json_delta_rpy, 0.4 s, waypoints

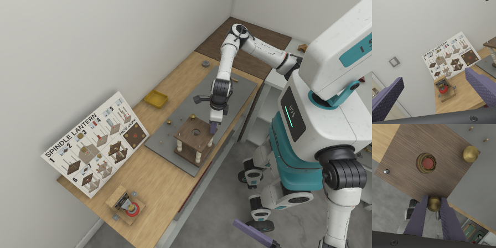R 416 -58 197, 0 0 -100, -16 -99 0, 26. L 418 418 315, 83 -55 -7, -53 -75 -40, 128. Base. Camera 553 500 1012, -1 -58 -82, -100 0 2

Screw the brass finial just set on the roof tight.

{"right": {"position": {"x": 0.1, "y": -0.1, "z": 0.0}, "rotation": {"roll": 0.1, "pitch": 0.0, "yaw": -0.1}, "grip": 0.10}, "left": {"position": {"x": 0.1, "y": 0.0, "z": 0.0}}, "base": {"forward": -0.1, "left": 0.0, "turn_left": 0.0}}
